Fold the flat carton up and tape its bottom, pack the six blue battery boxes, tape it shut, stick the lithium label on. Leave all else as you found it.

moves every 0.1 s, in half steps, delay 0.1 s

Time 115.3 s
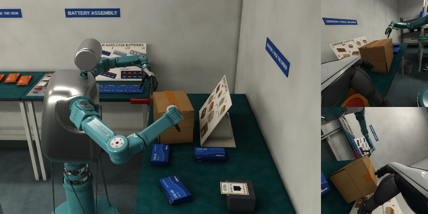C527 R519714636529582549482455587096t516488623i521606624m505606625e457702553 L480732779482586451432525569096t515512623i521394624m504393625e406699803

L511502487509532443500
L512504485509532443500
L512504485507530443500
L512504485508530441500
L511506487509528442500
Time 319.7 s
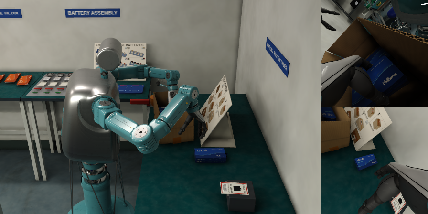C527 R534713600466593485585537537096t515489623i521604625m504604626e483690553 L517749718497598521489479597086t515502625i521398625m504404626e470706782

L500542500
L500536500
L500532500
L497526501
L497524501t501464501i499522504
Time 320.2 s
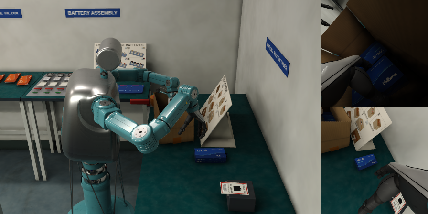C527 R534713601466593485585537537096t515489623i521604625m504604626e483689553 L517757717499598518488482598086t515503625i521398625m505405626e468710783

hold
hold
hold
L497514501
L497508501e511490493
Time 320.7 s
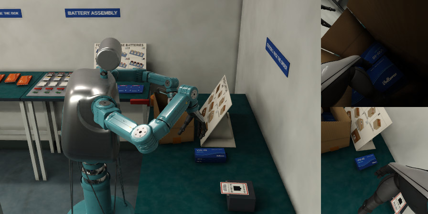C527 R534713601466593485585537537096t515489623i521604625m504604626e483690553 L517758717499599517488483598086t515503625i521399626m505405626e467710783

L498502499
L499496497
L500496494
L501498487
L501500485
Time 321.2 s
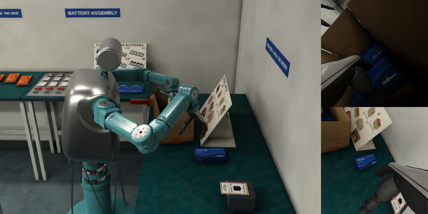C527 R534713600466593485585537537096t515489623i521604625m504604626e483690553 L517757717498598520489480597086t514503625i521399626m504405626e469708782

L501502485
L500508496
L498516506
L498520512
L497524514
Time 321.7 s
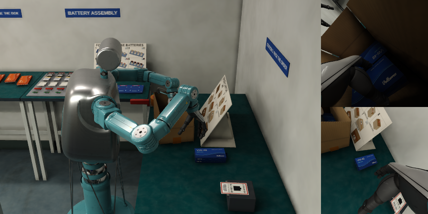C527 R534713600466593485585537537096t515489623i521604625m504604626e483690553 L517758716498598519489481597086t514503625i522398626m504404626e469709782

hold
L500514506
hold
hold
hold
L499504502
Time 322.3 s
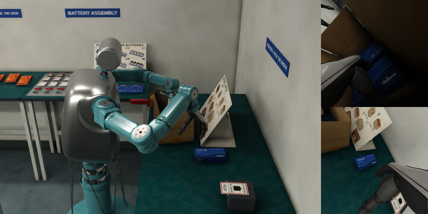C527 R534713600466593485585537537096t515489623i521604625m504604626e483690553 L517759717498598518489482598087t514502625i522397625m504404626e468710782

L500498500
L501496496
L501498492
L500500489
L502502490
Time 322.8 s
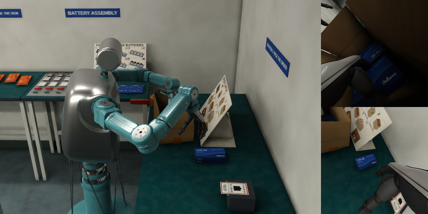C527 R534713601466593485585537537096t515489623i521604625m504604626e483690553 L517758715498598520489480597086t514502625i522398626m504404626e470709781

L501506498
L500508506
L498512512
L499514515
hold
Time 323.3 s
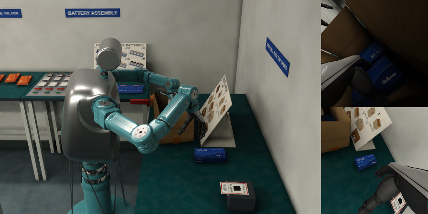C527 R534713600466593485585537537096t515489623i521604625m504604626e483690553 L517758716498598519489481598087t515501625i522396625m504403626e469710782

L498512510
Lt502467500i498525504m500508500
hold
hold
hold
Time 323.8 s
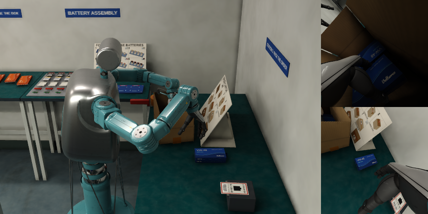C527 R534713600466593485585537537096t515489623i521604625m504604626e483690553 L517758716498598518489482598085t515498626i521396625m504401626e468710782

hold
R525526524507476494500t500498499i500502499m500502499 Lt500485501i499513503m500505500
R548552548514450490500 L500510506t500501500i500501500m500501500
R559566559518440487500t500499500 Li500499500m500499500
R559566559518440487500m500501500 L500508504t500501500i500499500m500499500
R557566558518438486500 L499506504t500501500i500499500m500498500
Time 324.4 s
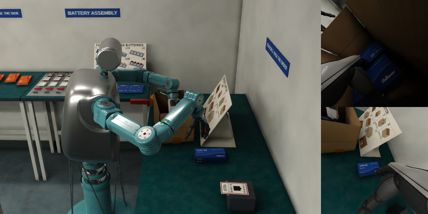C527 R544724610477596485570527566096t515488623i522606624m504606625e489696558 L517759717498598518489482598089t515501626i522393624m504400626e468710782

R558566556520438486500 L499500502t500502500m500497500
R558564556520440486500 L499470502i500499500
R558564556518440487500 L500434500m500499500
R559564554518440486500 L500406500t500503499i500501500
R554560550518444487500 L500394500t500505499i500502501m500499500e516446497
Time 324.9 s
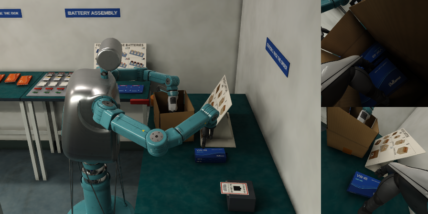C527 R558739623493599493530509595096t515488623i522606624m504606625e497704570 L517752717498598520489480597093t515503626i521393624m504397626e469707782

R533538532510464491500 L500390500t500506498m500499499e513442499
R512514513502486494500 L500388500t500505499
L498388499m500499499
L499392504500498500500t500502500
L500412523501484503500
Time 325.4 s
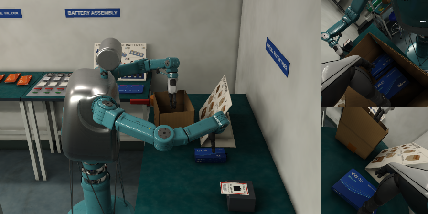C527 R566747631500600500504500600096t515488623i522606624m504606625e503707582 L517720717498598521489479597096t515510624i521395625m504396625e474690781

L498436544504466506500i500501500
L497460565506450507500
L495476580506440507500e454478542
L494488588507436505500e446484546
R500500500 L492496589507436505500e442490544
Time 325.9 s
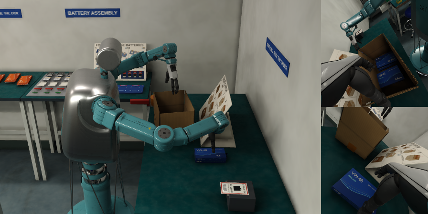C527 R566747631500600500504500600096t515488623i522606624m504606625e503707582 L515707732485597521453474585096t515510624i521396625m504396625e465683789

L490506588506436507500
L488514587506436507500
L486518587506436507500
L486522587508436507500
L486524582506438507500
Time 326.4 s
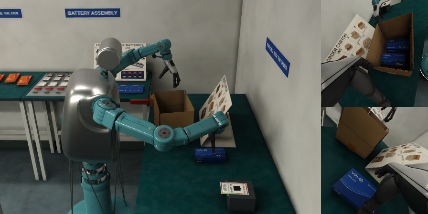C527 R566747631500600500504500600096t515488623i522606624m504606625e503707582 L512710755469594512416467543096t515510624i521396625m504396625e451684798

L487522572507444505500
L492514548505464504500
L496506522503484503500
L499502508502494501500
L499502502
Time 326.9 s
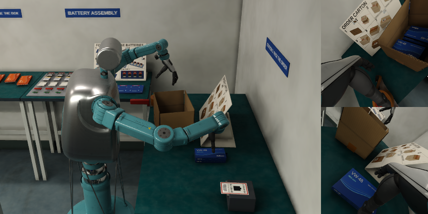C527 R566747631500600500504500600096t515488623i522606624m504606625e503707582 L509713768463593504408463511096t515510624i521396625m504396625e445685800

hold
hold
hold
R499538504500498500500
R496572505500496500500
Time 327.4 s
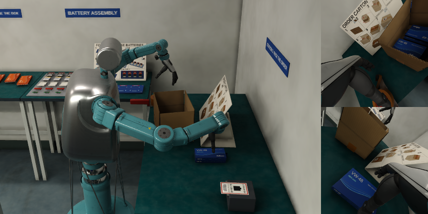C527 R566750631500600500503500600096t515488623i522606624m504606625e503708582 L509714768463593504408463510096t515510624i521396625m504396625e445685801

R496584505500496500500
R499570502
R500542500
R500516500
R500502500
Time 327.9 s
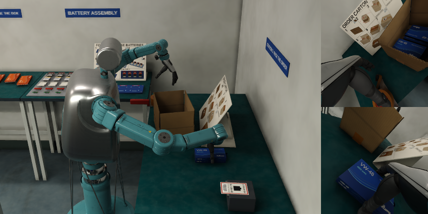C527 R565764632500600500502500600096t515488623i522606624m504606625e502714585 L509714768463593504408463510096t515510624i521396625m504396625e445685801

Ri500494502m500497500
Rm500495500
Rm500495500
Rt500508502i499493501m500498500
Rt500522504i499486502m500496501
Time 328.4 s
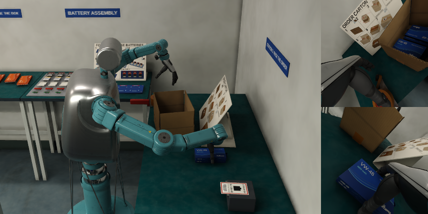C527 R565765632500600500502500600096t515488623i521600626m504602625e502715585 L509714768463593504408463510096t515510624i521396625m504396625e445685801

Rt501535504i499478502m500491501
Rt501533503i499479502m500491501
Rt501528502
Rt501527502i499477502
Rt502529502i499475502
Rm500496501
hold
Rm500496500
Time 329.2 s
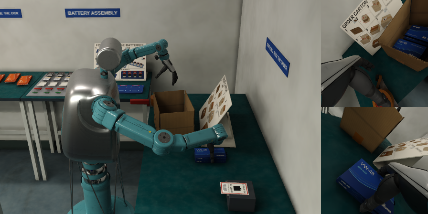C527 R565764632500600499502501600084t514497625i521597626m504595626e502714585 L509714768463593504408463510096t515510624i521396625m504396625e445685801

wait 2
R500466500e504480491
R498428499e505466482
R487402499e502462473
R471400502500498500500e496466466
R463398503500496500500e494464466
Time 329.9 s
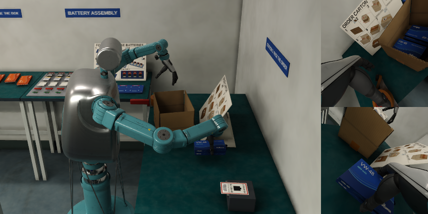C527 R562747632501600499501501600084t514497625i521597626m504595626e502707579 L509714768463593504408463510096t515510624i521396625m504396625e445685801

R456396503499496502500
R454394504
R454394504499496502500
R453396506
R452396509499496502500
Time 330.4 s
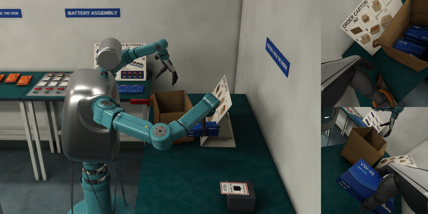C527 R550720633501600498498502600084t514497625i521597626m504595626e500698573 L509714768463593504408463510096t515510624i521396625m504396625e445685801

R448404523
R448414542498496499500e507458509
R447436567
R450456586499496502500
R456482599499496502500
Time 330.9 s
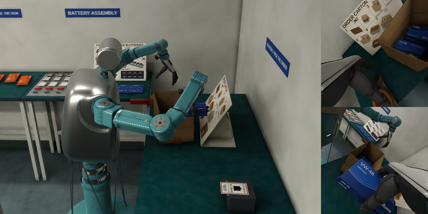C527 R537700646501600497495503600084t514497625i521597626m504595626e503689577 L509714768463593504408463510096t515510624i521396625m504396625e445685801

R462500605
R463512608500496500500
R466516607500496500500
R468520608500496500500e519496569
R468520608500496500500
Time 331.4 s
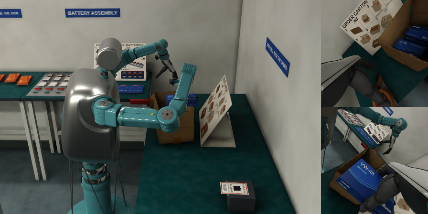C527 R528702671501600496492504600084t514497625i521597626m504595626e508689591 L509714768463593504408463510096t515510624i521396625m504396625e445685801

R468518608500496500500
R468518608t502528502i499474502
R470518602500498500500
R471516592500496500500
R481510561
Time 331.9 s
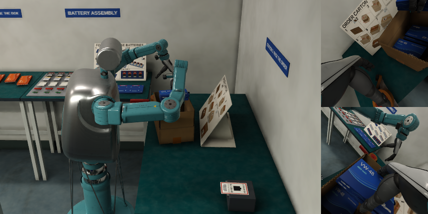C527 R520707699500600495489505599084t514497625i521597626m504595626e511688613 L509714768463593504408463510096t515510624i521396625m504396625e445685801

R491506529501500498500
R500502506
hold
hold
R503536493
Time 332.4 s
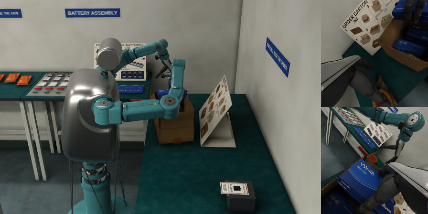C527 R518708705501600495489505599084t514497625i521597626m504595626e511687620 L509714768463593504408463510096t515510624i521396625m504396625e445685801

R505576487e502542473
R506594489e500550472
R503592497
R500592500
R498590499
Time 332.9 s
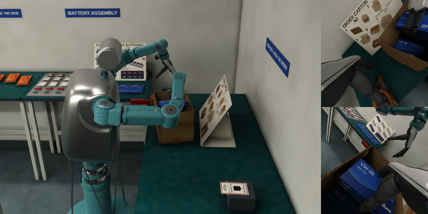C527 R519731703501600495489505599084t514497625i521597626m504595626e510700615 L509714768463593504408463510096t515510624i521396625m504396625e445685801

R500582500
R500572500
R500556500t503527502
R500544500
R501538498
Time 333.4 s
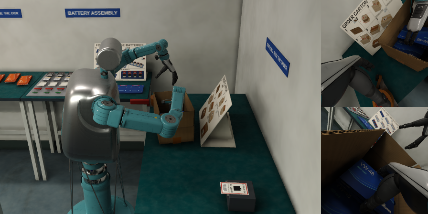C527 R519749703501600495489505599084t515497625i521597626m504595626e508710613 L509714768463593504408463510096t515510624i521396625m504396625e445685801

R500534500
R500520500
hold
hold
hold
hold
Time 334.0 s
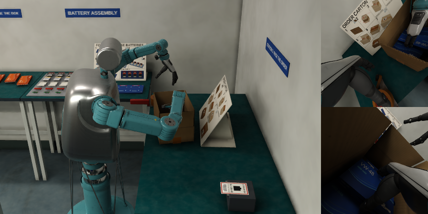C527 R519753703501600495489505599084t515497625i521597626m504595626e507713613 L509714768463593504408463510096t515510624i521396625m504396625e445685801

R500500500t501520502i499480502m500497500
Rt500507501i500493501m500499500
Rt500499500i500501500m500501500
R500500500i500502500m500502500
Rt500499500i500502500m500503500
Ri500501500m500503500
Rt501500500m500503500
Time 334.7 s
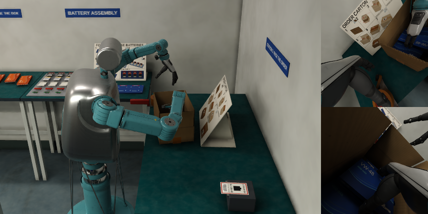C527 R519754703501600495489505599092t515493624i522601625m504597626e507713613 L509714768463593504408463510096t515510624i521396625m504396625e445685801

hold
hold
hold
hold
hold
Ri499499500
hold
hold
hold
Ri500501500
hold
hold
hold
hold
Ri501499500
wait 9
R500502500
R500496500
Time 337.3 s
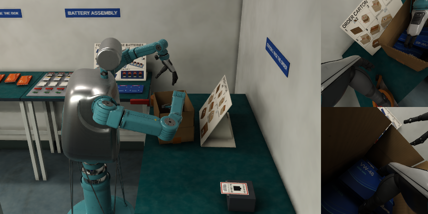C527 R519754703501600495489505599092t516493624i522601625m504599626e507713613 L509714768463593504408463510096t515510624i521396625m504396625e445685801

R500468500e506478500
R500436500e512460502
R500414500t499499500i499501500m500504500
R500404500t499498500i499502500m500505500
R500398500t499498499i499502500m500504499
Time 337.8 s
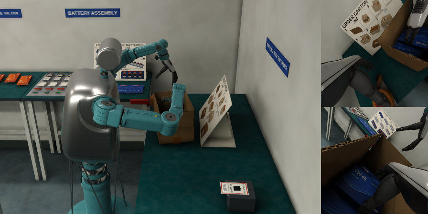C527 R519740703501600495489505599094t516492624i522602625m504601626e509706613 L509714768463593504408463510096t515510624i521396625m504396625e445685801

R498396499i500501500
R500394500t500498500i500501500m500501499
R500400500
R500436500
hold
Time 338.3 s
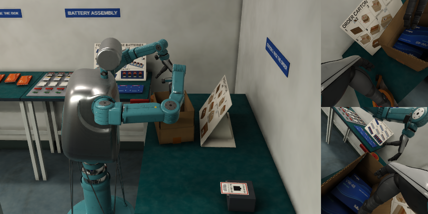C527 R519712703501600495489505599096t515489623i521603625m504604625e511690617 L509714768463593504408463510096t515510624i521396625m504396625e445685801

hold
hold
hold
Li500502501
Lt517490502i500494498m500497500
Lt548462496i502479490m500487498
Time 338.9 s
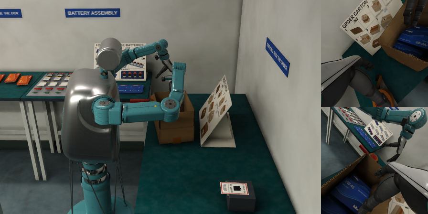C527 R519712703501600495489505599096t515490623i521603625m504604625e511690618 L509714768463593504408463510096t518509624i521396625m504395625e445685801

Lt560433479i504467479m501470493
Lt540413459i505468476m501462485
Lt498417453i503481483m501470483
Lt479446467i502490490m500485489
Lm500490491
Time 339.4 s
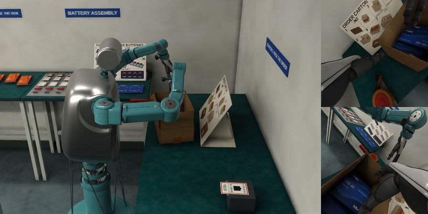C527 R519712703501600495489505599096t515490623i521603625m504604625e511690618 L509714768463593504408463510031t567404578i526362603m504354609e445685801

Lt489493497i501496495m500494494
Lt495498500m500495495
Rt517511503i501506498m500503500
Rt548538496i503522489m500517497
Rt560568479i504530482m500531491
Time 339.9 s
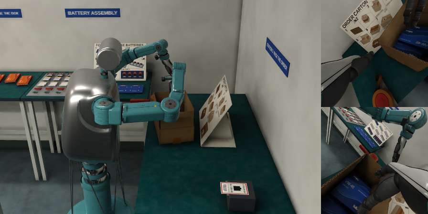C527 R519712703501600495489505599094t533500626i522609623m504609625e511690618 L509714768463593504408463510028t555397575i526361602m504346602e445685801

Rt540587459i505535473m501540481 Lt501499499
Rt498583453i503523480m501528484
Rt479554468m501519485
hold
Rt488508497m500505495
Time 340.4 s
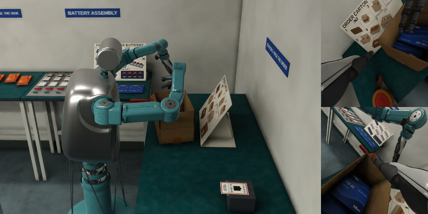C527 R519712703501600495489505599029t561601575i526639602m505652604e511690618 L509714768463593504408463510028t556396574i526361602m504346602e445685801

R503500493i501504496 L500500500498504499500
R519498456502504501500e502502456 L504498500492522493500
R537496414506510500500t501500500e500508415 L509496499488542487500
R548496390508512501500i500503496e495516395 L511496500486554482500
R550498386506510500500t499500500i500502497e487518399 L511498500486556482500
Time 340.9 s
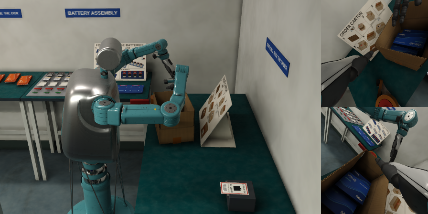C527 R525711688501600499494501600029t557603574i527642599m505653602e511692603 L511713768472596506411472537028t556396574i526361602m504346602e442686802

R548498390506510500500e482516407 L510498502483556483500
R546496389506512500500i500503497e476512412 L510498502483554483500
R547498387506512500500 L510496502483554483500
R549498388506510500500 L510498502486556482500
R548498390506510500500i500501498 L510498502486556482500
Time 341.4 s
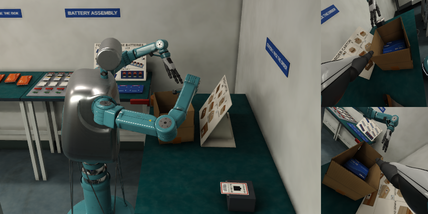C527 R538711659501600505504495600030t555604574i527644596m505653602e504696580 L514712768490600501438493578028t556396574i526361602m504346602e442689802

R548496390506512500500i500500499 L512498502485554484500e523506491
R548496390506512500500i500499501 L512498502485554484500e528504489
R545498397504510500500 L510498502485552484500
R529500436502506501500 L506500500491534490500
R509498476
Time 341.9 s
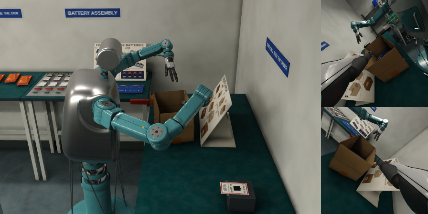C527 R549710634502599511513489599030t555604574i526643597m505653602e497697568 L517712768502599489478511597028t556396574i526361602m504346602e449691799

R501500498
hold
hold
hold
B498500501
